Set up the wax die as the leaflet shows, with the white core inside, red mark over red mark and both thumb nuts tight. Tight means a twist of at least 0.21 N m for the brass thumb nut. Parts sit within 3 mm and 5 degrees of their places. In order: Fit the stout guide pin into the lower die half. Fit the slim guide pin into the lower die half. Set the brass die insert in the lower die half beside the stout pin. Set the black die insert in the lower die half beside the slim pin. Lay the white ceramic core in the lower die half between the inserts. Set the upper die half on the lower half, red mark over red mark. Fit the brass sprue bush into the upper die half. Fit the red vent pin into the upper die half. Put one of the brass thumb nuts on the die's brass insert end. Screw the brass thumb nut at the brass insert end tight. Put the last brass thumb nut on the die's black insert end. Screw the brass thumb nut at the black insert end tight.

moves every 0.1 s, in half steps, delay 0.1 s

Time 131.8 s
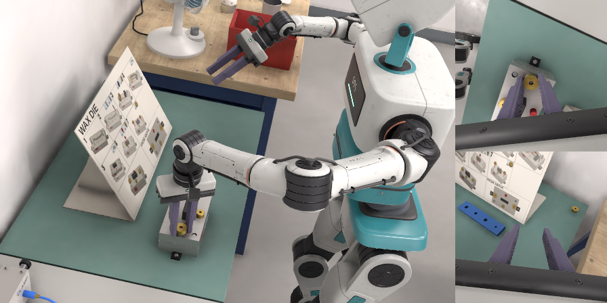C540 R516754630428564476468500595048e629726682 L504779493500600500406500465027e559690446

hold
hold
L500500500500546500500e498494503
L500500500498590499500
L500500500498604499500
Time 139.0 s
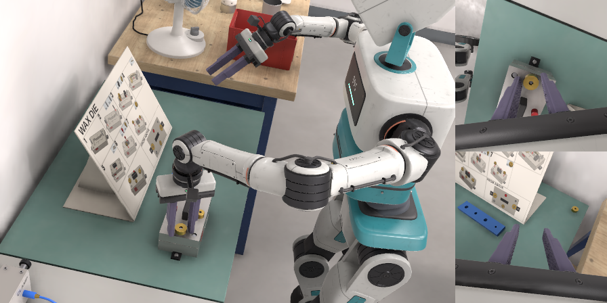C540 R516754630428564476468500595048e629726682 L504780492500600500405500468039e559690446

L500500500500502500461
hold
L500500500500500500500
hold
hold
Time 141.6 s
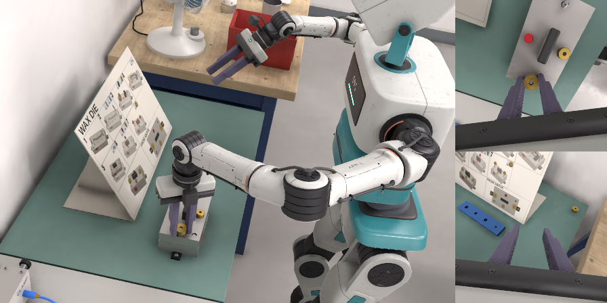C540 R516754630428564476468500595048e629726682 L504780492500600500596500527027e560695445

L500500500500606500500
L500500500500606500500
L500500500500604500500
L500500500500604500500e499498502
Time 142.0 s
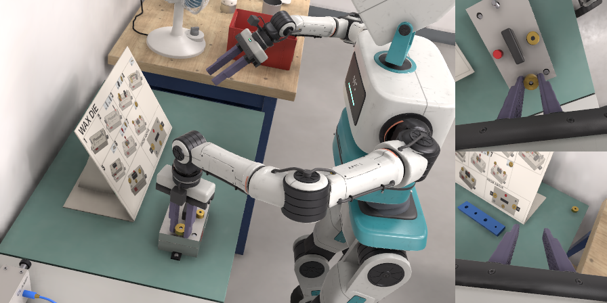C540 R516754630428564476468500595048e629726682 L504780492500600500587500450027e560695445

L500500500500604500500
L500500500500606500500
L500500500500606500500
L500500500500604500500
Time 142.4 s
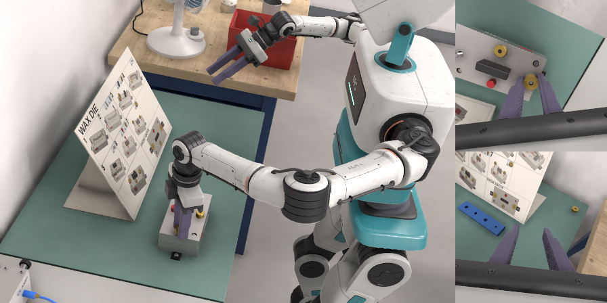C540 R516754630428564476468500595048e629726682 L504780492500600500525500403027e560696445

L500500500500604500500
L500500500500598500500
L500500500500560500500
L500500500500522500500e498496503
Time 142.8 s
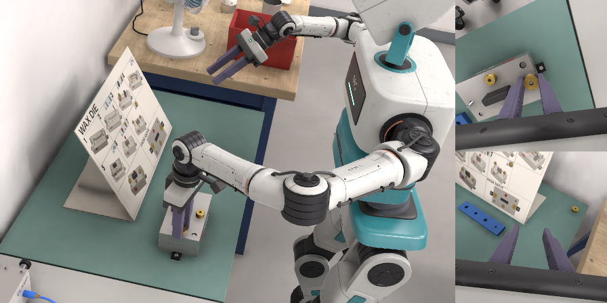C540 R516754630428564476468500595048e629726682 L504780492500600500455500411027e560697444

hold
hold
L500500500500498500512
hold
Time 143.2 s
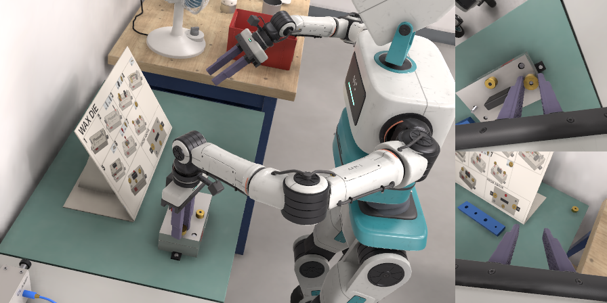C540 R516754630428564476468500595048e629726682 L504780492500600500451500413027e560697444

L500500500500500500500
hold
L500500500500492500500
L500500500500456500500
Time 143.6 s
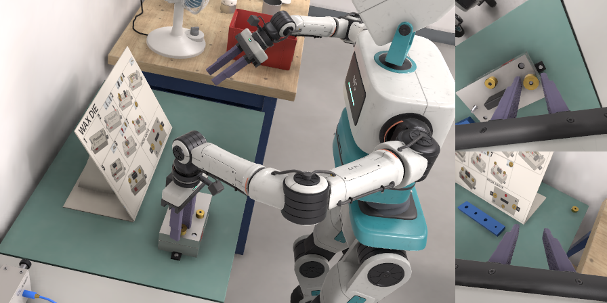C540 R516754630428564476468500595048e629726682 L504780492500600500452500412039e560697444

L500500500500418500500
L500500500500400500500
L500500500500396500500e498494503
L500500500500396500500
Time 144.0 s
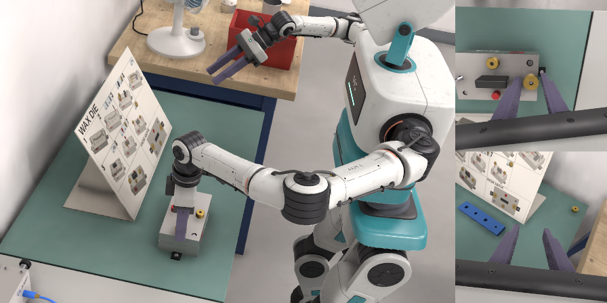C540 R516754630428564476468500595048e629726682 L504780492500600500511500401039e560697444

L500500500502396501500
L500502500502396501500
L500500500500396500500e498494503
L500500500500396500500
